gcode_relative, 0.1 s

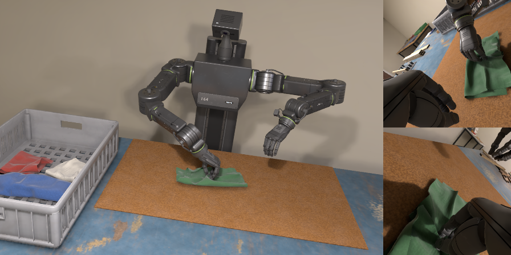R 551 16 14, 0 2 -100, -20 98 2, 0, tips 14 32 105, 19 42 106, 2 39 104, -10 38 102, -24 40 92. L 499 227 128, 8 -7 -99, -77 63 -11, 5, tips 13 -30 105, 17 -47 106, 3 -48 105, -10 -48 103, -23 -50 92. Base. Camera 1864 26 807, -91 -7 -41, -12 99 10

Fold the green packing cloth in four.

T1 G91 G1 X0.0 Y0.0 Z3.9 A0.0 B0.0 C0.0 S0.3
T2 G91 G1 X0.0 Y0.0 Z0.0 A0.0 B0.0 C0.0 S4.8
